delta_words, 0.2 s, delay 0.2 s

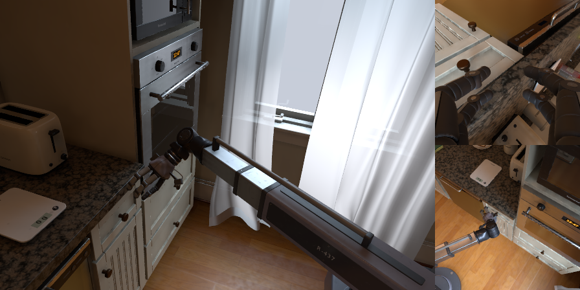R -210 719 854, -66 63 -42, -23 -69 -68, 43, tips 18 -30 147, 18 29 146, -18 29 146, -18 -29 147. Camera 1649, 4 52 86, 100 -8 0

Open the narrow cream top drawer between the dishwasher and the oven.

R down 45 tipleft 1 open 1i500501500m500501500r500499500
